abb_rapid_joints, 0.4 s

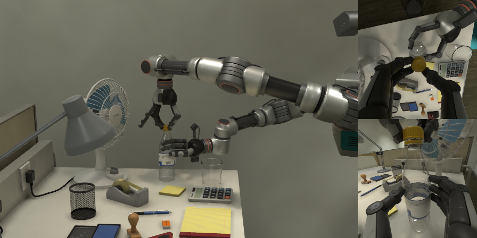R joints 69 3 -85 71 145 15 14, 728 216 113, 61 80 1, 80 -61 0, 50, tips 0 -35 144, 23 33 146, 0 33 146, -23 33 146. L joints 109 17 -125 37 -56 88 -160, 731 232 217, 0 0 -100, -99 -12 0, 15, tips 0 18 143, 23 -17 145, 0 -14 145, -23 -90 139. Torso joints 569. Base. Camera -126 1886 670, 42 -88 -22, -90 -43 -1
T_ROB_R: MoveAbsJ [68.7,3.5,-84.6,70.9,145.1,14.8,14.0], vmax, fine, tool0;
T_ROB_R: g_MoveTo 50.3;
T_ROB_R: Set_thumb [0.0,-35.0,144.2];
T_ROB_R: Set_index [23.0,32.7,146.0];
T_ROB_R: Set_middle [0.0,32.9,146.2];
T_ROB_R: Set_ring [-23.0,32.7,146.2];
T_ROB_L: MoveAbsJ [109.4,17.3,-124.9,37.1,-56.3,88.5,-159.8], vmax, fine, tool0;
T_ROB_L: g_MoveTo 14.9;
T_ROB_L: Set_thumb [0.0,18.2,143.3];
T_ROB_L: Set_index [23.0,-16.6,145.3];
T_ROB_L: Set_middle [0.0,-14.4,144.7];
T_ROB_L: Set_ring [-23.0,-90.3,139.2];
Set_torso [569.1];
Set_base [0.0,0.0,0.0];

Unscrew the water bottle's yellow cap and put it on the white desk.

T_ROB_R: MoveAbsJ [68.6,3.2,-84.9,70.6,145.2,14.8,13.9], vmax, fine, tool0;
T_ROB_R: g_MoveTo 35.5;
T_ROB_R: Set_thumb [0.0,-13.3,138.9];
T_ROB_R: Set_index [23.0,20.0,143.4];
T_ROB_R: Set_middle [0.0,19.5,143.4];
T_ROB_R: Set_ring [-23.0,20.0,143.5];
T_ROB_L: MoveAbsJ [110.0,17.7,-125.6,38.6,-55.8,87.9,-138.2], vmax, fine, tool0;
T_ROB_L: g_MoveTo 0.4;
T_ROB_L: Set_thumb [0.0,-6.2,131.1];
T_ROB_L: Set_index [23.0,4.5,136.4];
T_ROB_L: Set_middle [0.0,2.4,138.3];
T_ROB_L: Set_ring [-23.0,-88.3,140.8];
Set_base [-0.1,0.2,0.0];
